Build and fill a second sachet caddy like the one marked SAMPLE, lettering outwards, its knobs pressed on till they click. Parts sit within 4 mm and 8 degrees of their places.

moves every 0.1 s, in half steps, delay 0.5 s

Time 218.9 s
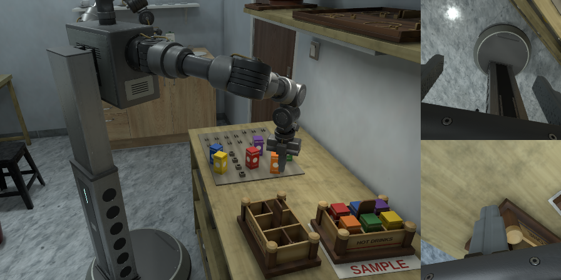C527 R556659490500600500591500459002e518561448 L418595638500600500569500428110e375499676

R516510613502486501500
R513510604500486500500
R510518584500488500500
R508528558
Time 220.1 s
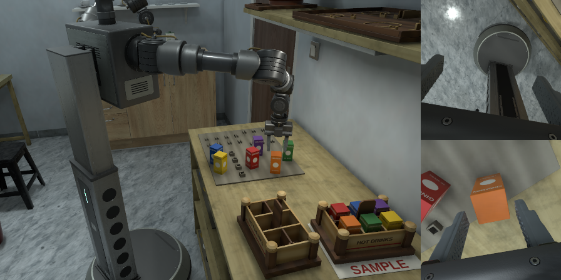C527 R562669540500600500598500481057e540566494 L418595638500600500569500428110e375499676

R500522500499502502500
R500532500
R500534500
R500528500
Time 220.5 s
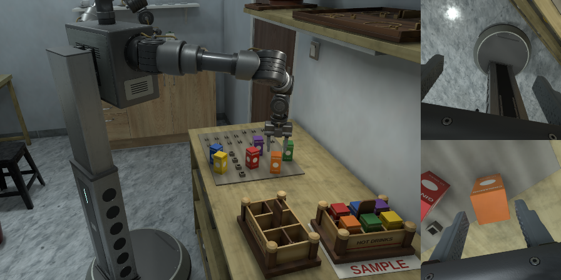C527 R562669540501600500598499481057e540566493 L418595639500600500569500428110e375499676

R500518500
hold
hold
R500500500
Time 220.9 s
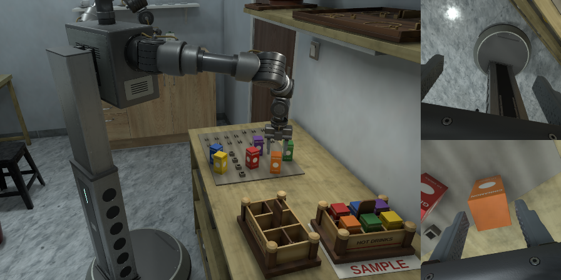C527 R562673540500600500598500480057e540568495 L418595638500600500569500428110e375499676

R500500500501500498460
R500500500500500500460
R500500500500500500460
R500500500500500500460
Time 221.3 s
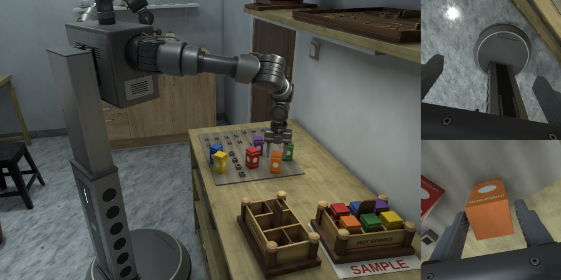C527 R562677540500600500598500480057e540571496 L418595638500600500569500428110e375499676

R500500500500500500490
R500500500500500500490
R500492500500500500490
R500480500
R496466492500502500500
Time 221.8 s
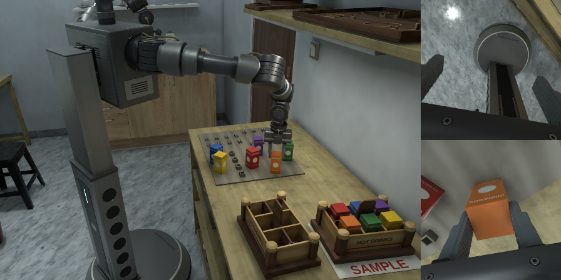C527 R562677540500600500598500480043e540571496 L418595638500600500569500428110e375499676

R489458475500508500500
R483454452500518500500
R473458425500528500500
R466462406500534500500
R463466397499536502500
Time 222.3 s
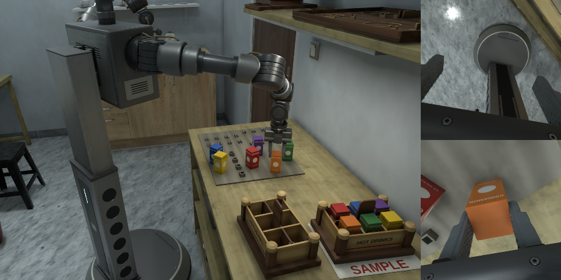C527 R562675540500600500598500480042e540570496 L418595638500600500569500428110e375499676

R462464394499538502500
R462464396500538500500
R462464396500538500500
R460464395500538500500
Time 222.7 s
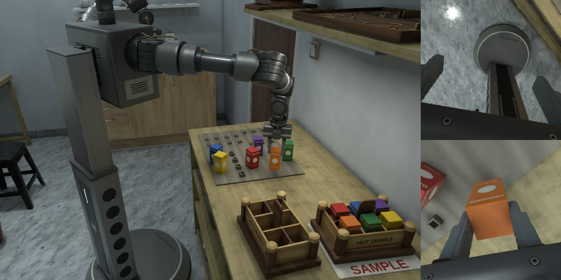C527 R559666529501600500595499467042e536565479 L418595639500600500569500428110e375499676

R462464396499538502500
R462464394499538502500
R462464394499538502500e412502417
R462464396500538500500e409498420
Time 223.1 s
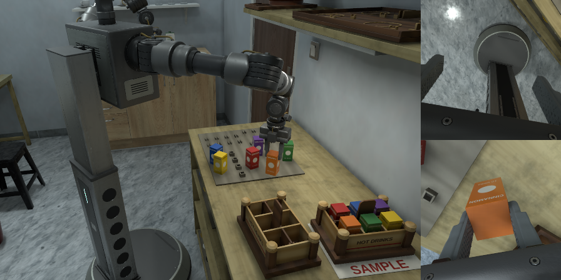C527 R553660512500600500585500448042e529562464 L418595638500600500569500428110e375499676

R460470395500540500500e410490429
R460480393500540500500e416466442 Le502498501
R461492392499540502500e421456452
R465498397500538500500e428460463
